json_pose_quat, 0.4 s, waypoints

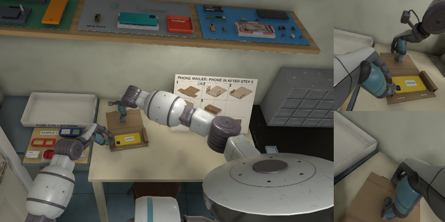R 813 338 4, -14 8 -99, 97 22 -12, 30, tips 24 24 133, 24 94 135, 9 54 93. L 632 376 46, 19 -68 -71, -96 -28 1, 5, tips 24 -39 153, 24 -76 154, 9 -54 91. Base. Camera -101 236 1122, 65 -10 -75, -2 -99 11
{"right": {"position": [0.813, 0.338, 0.004], "rotation": [0.079, -0.623, -0.778, 0.014], "gripper": 0.030, "thumb": [0.024, 0.024, 0.133], "index": [0.024, 0.094, 0.135], "middle": [0.009, 0.054, 0.093]}, "left": {"position": [0.632, 0.376, 0.046], "rotation": [0.233, 0.741, -0.552, 0.302], "gripper": 0.005, "thumb": [0.024, -0.039, 0.153], "index": [0.024, -0.076, 0.154], "middle": [0.009, -0.054, 0.091]}, "base": [0.000, 0.000, 0.000]}

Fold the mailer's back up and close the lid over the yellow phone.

{"right": {"position": [0.809, 0.338, 0.027], "rotation": [0.081, -0.623, -0.778, 0.017], "gripper": 0.029, "index": [0.024, 0.091, 0.136]}, "left": {"position": [0.631, 0.375, 0.038], "rotation": [0.234, 0.743, -0.553, 0.297], "gripper": 0.007, "thumb": [0.022, -0.038, 0.153], "index": [0.024, -0.078, 0.154]}}
